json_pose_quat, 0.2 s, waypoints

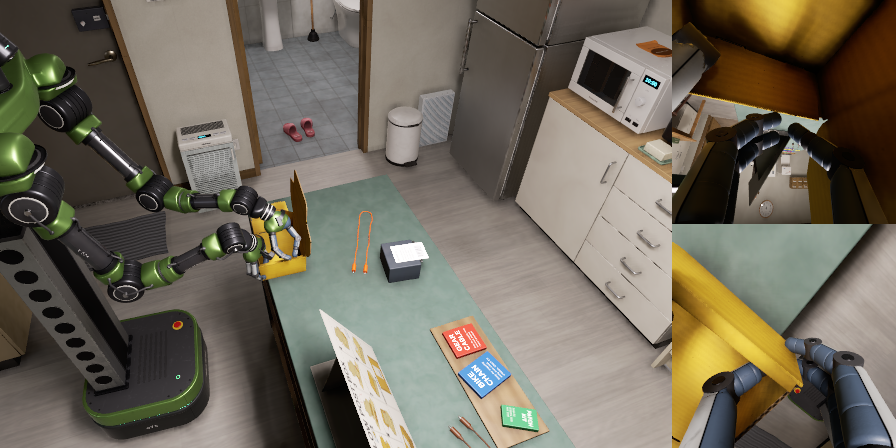R 585 -190 866, 10 -10 -99, -66 -75 1, 0, tips 0 -7 141, 12 9 143, -12 7 143. L 688 -195 938, 22 -67 -71, 96 29 2, 7, tips 0 13 145, 12 -11 146, -12 -11 146. Base. Camera 598 -1238 2064, 17 70 -69, 97 -25 -2
{"right": {"position": [0.585, -0.190, 0.866], "rotation": [0.029, 0.933, -0.353, 0.067], "gripper": 0.000, "thumb": [0.000, -0.007, 0.141], "index": [0.012, 0.009, 0.143], "middle": [-0.012, 0.007, 0.143]}, "left": {"position": [0.688, -0.195, 0.938], "rotation": [0.310, 0.553, 0.741, -0.221], "gripper": 0.007, "thumb": [0.000, 0.013, 0.145], "index": [0.012, -0.011, 0.146], "middle": [-0.012, -0.011, 0.146]}, "base": [0.000, 0.000, 0.000]}

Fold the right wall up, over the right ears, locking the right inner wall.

{"right": {"position": [0.586, -0.190, 0.863], "rotation": [0.027, 0.932, -0.357, 0.063], "gripper": 0.001, "thumb": [0.000, 0.006, 0.134], "index": [0.012, -0.006, 0.135], "middle": [-0.012, -0.003, 0.139]}, "left": {"position": [0.687, -0.195, 0.928], "rotation": [0.312, 0.546, 0.746, -0.219], "thumb": [0.000, 0.013, 0.146], "index": [0.012, -0.012, 0.146], "middle": [-0.012, -0.012, 0.146]}, "base": [0.000, 0.000, -0.001]}
